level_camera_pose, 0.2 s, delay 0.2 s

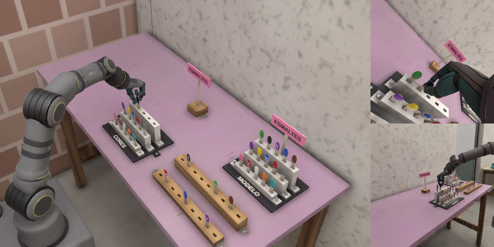R -172 911 1184, 4 100 4, 85 -6 53, 1, tips 12 29 105, 13 49 106, 6 37 55. Base. Camera 1046, 0 66 75, 100 0 0
R457728546504600504585494553001t500500500i500500500m500500500 B500500500

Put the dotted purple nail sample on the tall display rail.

R460720540504600504585494553008t501496500i499505500m500500504
